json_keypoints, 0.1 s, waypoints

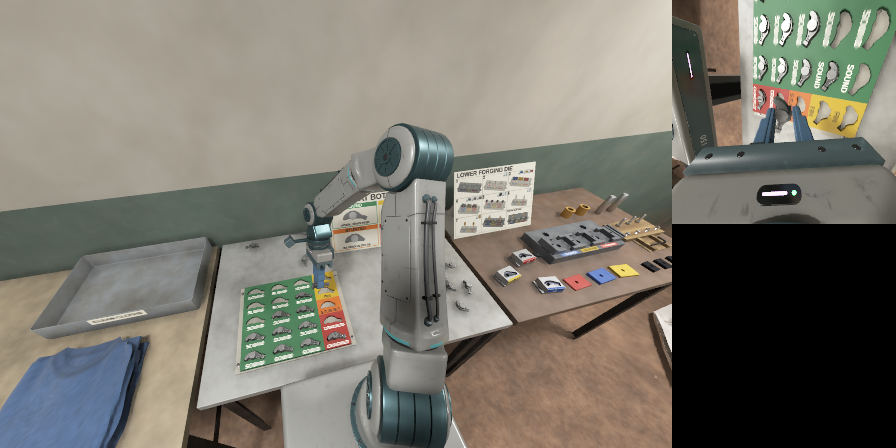R 423 83 150, -40 12 -91, 91 18 -38, 23. Base. Camera 4 130 787, 71 -18 -68, -24 -97 0
{"arm": {"points": [470.5, 68.4, 259.4, 402.8, 79.2, 158.6, 442.3, 87.0, 142.2]}, "base": [0.0, 0.0, 0.000]}

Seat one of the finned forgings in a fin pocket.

{"arm": {"points": [477.4, 61.6, 219.9, 443.6, 66.0, 104.5, 463.1, 67.6, 100.5]}, "base": [1.0, 0.0, 0.000]}
